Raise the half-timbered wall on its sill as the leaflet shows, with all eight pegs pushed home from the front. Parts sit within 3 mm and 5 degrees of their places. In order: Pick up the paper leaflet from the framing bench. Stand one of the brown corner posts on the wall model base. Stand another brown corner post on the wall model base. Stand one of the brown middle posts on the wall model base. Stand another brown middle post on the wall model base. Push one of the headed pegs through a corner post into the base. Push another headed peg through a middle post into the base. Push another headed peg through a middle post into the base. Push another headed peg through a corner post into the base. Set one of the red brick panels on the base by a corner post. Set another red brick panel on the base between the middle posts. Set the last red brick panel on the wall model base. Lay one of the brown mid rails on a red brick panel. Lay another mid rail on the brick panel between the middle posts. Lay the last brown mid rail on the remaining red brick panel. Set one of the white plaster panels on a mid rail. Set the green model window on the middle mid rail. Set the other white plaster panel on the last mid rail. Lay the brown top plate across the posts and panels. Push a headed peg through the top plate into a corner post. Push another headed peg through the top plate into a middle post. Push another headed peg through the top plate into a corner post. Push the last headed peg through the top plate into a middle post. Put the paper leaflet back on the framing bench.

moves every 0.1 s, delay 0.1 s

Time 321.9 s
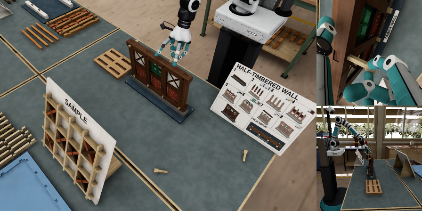C554 R517678455478594473595526514069t500406645i511495644m487484594r491510645l397466636e593554520

R491499492
R491499491
R491499491
R493499493
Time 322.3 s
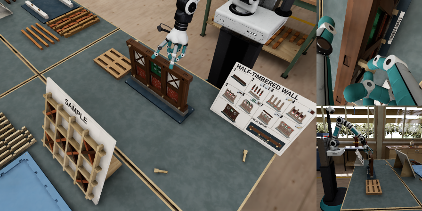C554 R513678451478594474595526514069t500406645i511495644m487484594r491510645l397466636e589555517

R494499495
R496499497
R497499498
hold
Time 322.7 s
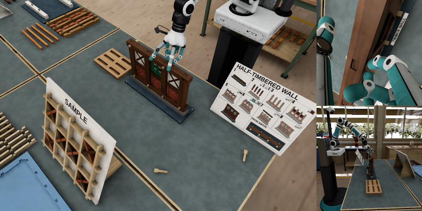C554 R510678448478594474595526514070t500406645i511495644m487484594r491510645l397466636e587557515

hold
hold
Ri506498500r496505500
hold
hold
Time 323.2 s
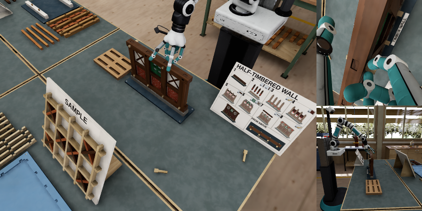C554 R510678448478594473595526514070t500406645i512495643m487484594r490511644l397467636e587557515

Ri506498500r496506500
Ri507499502r498505501
Ri505500502
Ri503500502r500502502
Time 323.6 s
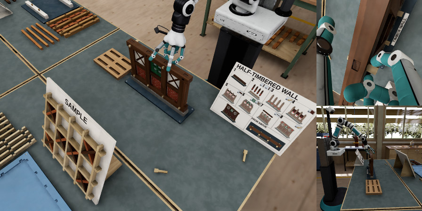C554 R510678448478594473595527514075t500406645i520492645m487484594r486517645l397466636e587557515

hold
Ri500500501r501500501
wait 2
R511493513
R522486519500499499500
R530485499501495499500
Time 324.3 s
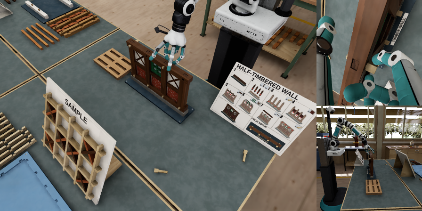C554 R512677450478594474595526514076t500406645i521493647m487484594r487518647l397466636e589556517

R534489471502491498500
R538493455504489498500
R540496454506488498500
R543499457507488499500
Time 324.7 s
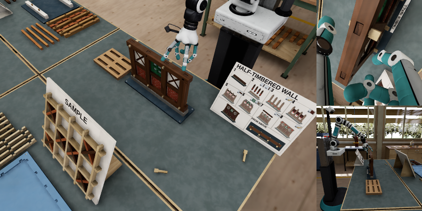C554 R527672441483595474594524526076t500406645i521493647m487484594r487518647l397466636e595554517

R544504460508487500500
R543511460509488501500
R539520459509490502500
R532528459507492502500
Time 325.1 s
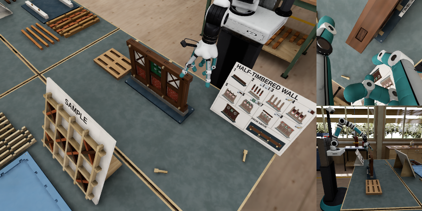C554 R545674422486598484587519545076t500406645i521493647m487484594r487518647l397466636e596557506

R527534459503495502500
R524536460
R524536461497500500500
R527536463495501500500
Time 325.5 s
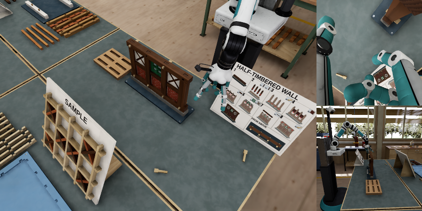C554 R558689403484598490583518553076t500406645i521493647m487484594r487518647l397466636e596567487

R530535464494501499500
R533534465493501499500
R535533467493501498500
R538532469494500498500
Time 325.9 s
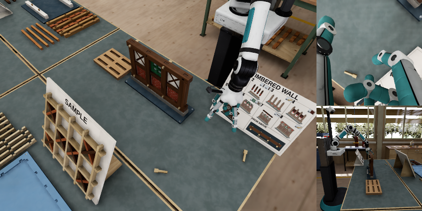C554 R571705386485598484583521551076t500406645i521493647m487484594r487518647l397466636e599579473

R539532470494500498500
R541532472494500498500
R541532474495500499500
R538531476495500499500
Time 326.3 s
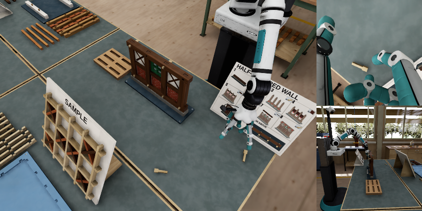C554 R588720372487597477584523549076t500406645i521493647m487484594r487518647l397466636e606592463

R533528478495500499500
R523523483495500500500
R514518489496500500500
R506512495
